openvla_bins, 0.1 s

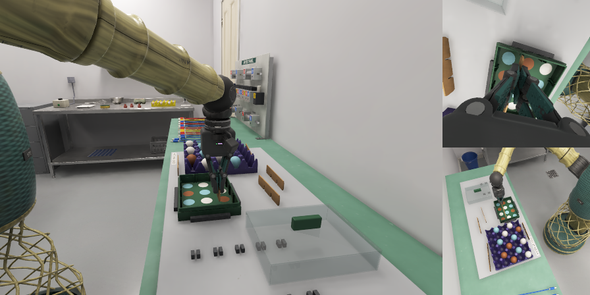R -10 95 608, -1 95 30, -99 4 -16, 2. Base. Camera 355, 0 -95 -30

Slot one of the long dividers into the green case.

128 130 129 128 128 128 0 128 128 128
